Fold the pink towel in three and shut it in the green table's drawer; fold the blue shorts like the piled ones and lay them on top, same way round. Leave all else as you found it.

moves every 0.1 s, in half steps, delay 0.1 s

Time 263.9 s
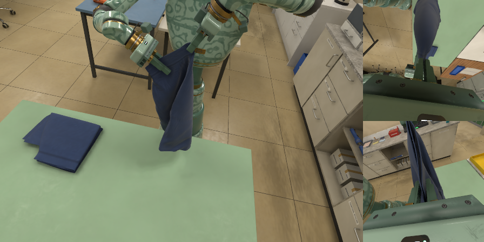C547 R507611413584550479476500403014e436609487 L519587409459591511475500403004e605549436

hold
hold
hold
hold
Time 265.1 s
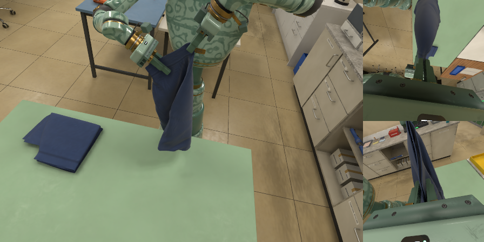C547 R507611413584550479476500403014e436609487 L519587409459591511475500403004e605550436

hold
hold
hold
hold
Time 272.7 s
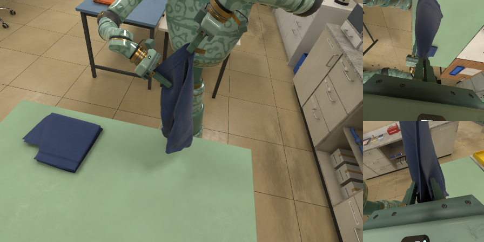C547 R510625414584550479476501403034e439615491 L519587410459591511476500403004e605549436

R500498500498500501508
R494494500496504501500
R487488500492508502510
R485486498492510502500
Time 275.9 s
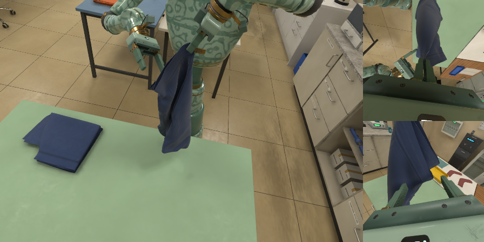C547 R494613414543536417431454444085e437626514 L519587410459591511476500403004e605549436

hold
hold
hold
hold
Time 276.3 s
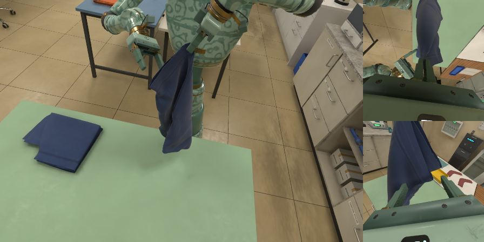C547 R494613414543536417431454444085e437626514 L519587410459591511476500403004e605549436

hold
hold
hold
hold
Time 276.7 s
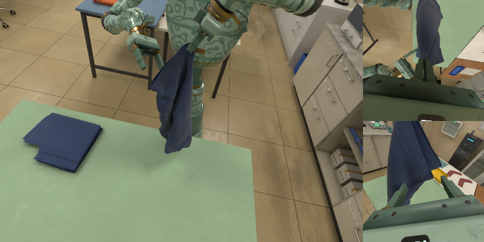C547 R494613414543536417431454444085e437626514 L519587410459591511476500403004e605549436

hold
hold
hold
hold
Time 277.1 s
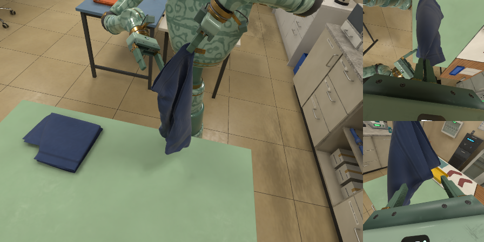C547 R494613414543536417431454444085e437626514 L519587410459591511476500403004e605549436

hold
hold
hold
hold
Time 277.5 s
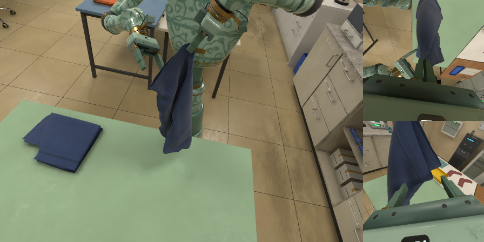C547 R494613414543536417431454444085e437626514 L519587410459591511476500403004e605549436

hold
hold
hold
hold
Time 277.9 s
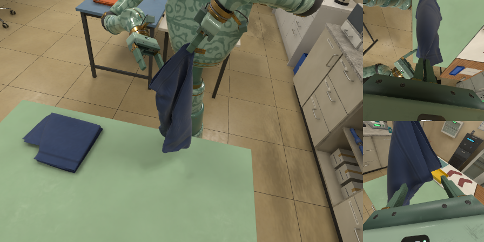C547 R494613414543536417431454444085e437626514 L519587410459591511476500403004e605549436

hold
hold
hold
hold
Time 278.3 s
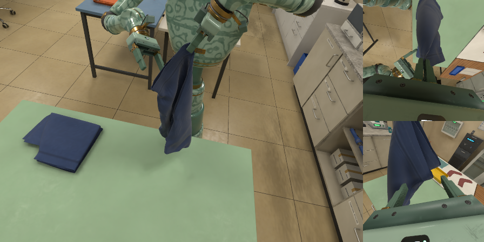C547 R494613414543536417431454444085e437626514 L519587410459591511476500403004e605549436

hold
hold
hold
hold
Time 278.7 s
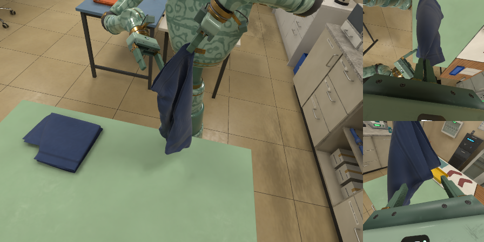C547 R494613414543536417431454444085e437626514 L519587410459591511476500403004e605549436

hold
hold
hold
hold
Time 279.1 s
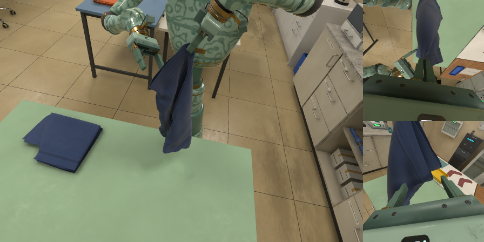C547 R494613414543536417431454444085e437626514 L519587410459591511476500403004e605549436

hold
hold
hold
hold
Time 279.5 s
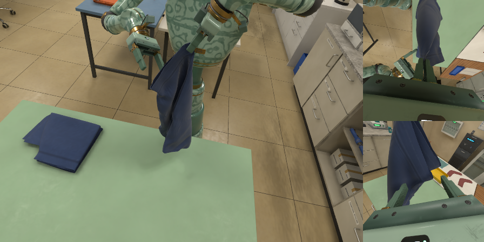C547 R494613414543536417431454444085e437626514 L519587410459591511476500403004e605549436

hold
hold
hold
hold
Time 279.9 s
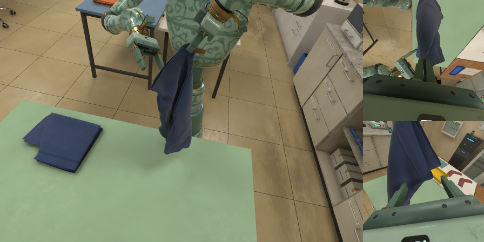C547 R494613414543536417431454444085e437626514 L519587410459591511476500403004e605549436

hold
hold
hold
hold
